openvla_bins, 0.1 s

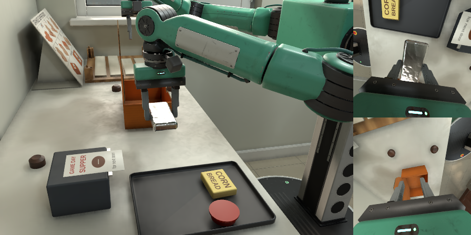R -142 -300 1092, 4 99 11, 98 -6 17, 44. L -38 -11 713, 1 90 43, -98 10 -19, 56. Base. Camera 421, 2 -90 -43

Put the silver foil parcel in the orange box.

128 128 128 128 128 128 102 126 117 148 128 128 127 127 128 128 128
